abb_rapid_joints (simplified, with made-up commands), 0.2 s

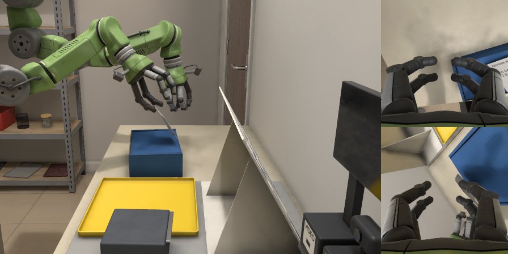R joints -35 -23 69 75 4 -111 -83, 540 -40 212, 64 -19 -74, -58 51 -63, 52, tips 19 -33 146, 18 35 147, -18 33 147, -18 -33 147. L joints -8 2 65 43 39 -121 124, 601 135 138, 20 2 -98, -25 -97 -7, 26, tips 18 21 131, 18 -21 131, -18 -20 130, -18 21 131. Torso joints 734. Base. Camera 582 -1134 456, 4 96 -29, 100 -3 1
T_ROB_R: MoveAbsJ [-34.6,-23.0,68.7,75.3,4.5,-110.9,-83.0], v10, fine, tool0;
T_ROB_R: g_MoveTo 52.5;
T_ROB_R: Set_thumb [18.6,-33.0,146.2];
T_ROB_R: Set_index [18.4,35.5,146.6];
T_ROB_R: Set_middle [-18.4,33.0,146.6];
T_ROB_R: Set_ring [-18.4,-33.2,146.7];
T_ROB_L: MoveAbsJ [-8.1,1.8,64.5,43.2,39.1,-121.3,124.1], v10, fine, tool0;
T_ROB_L: g_MoveTo 25.6;
T_ROB_L: Set_thumb [18.2,21.0,130.6];
T_ROB_L: Set_index [18.4,-20.5,130.7];
T_ROB_L: Set_middle [-18.4,-20.5,130.5];
T_ROB_L: Set_ring [-18.4,20.8,130.5];
Set_torso [734.0];
Set_base [0.0,0.0,0.0];

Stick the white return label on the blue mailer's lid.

T_ROB_R: MoveAbsJ [-34.0,-26.3,67.9,78.0,3.5,-108.2,-77.5], v100, fine, tool0;
T_ROB_R: g_MoveTo 53.4;
T_ROB_R: Set_thumb [18.6,-32.3,146.2];
T_ROB_R: Set_index [18.4,36.5,146.6];
T_ROB_R: Set_middle [-18.4,32.2,146.6];
T_ROB_R: Set_ring [-18.4,-33.3,146.7];
T_ROB_L: g_MoveTo 25.7;
T_ROB_L: Set_thumb [18.2,21.2,130.7];
T_ROB_L: Set_index [18.4,-20.8,130.8];
T_ROB_L: Set_middle [-18.4,-20.7,130.8];
T_ROB_L: Set_ring [-18.4,20.6,130.9];
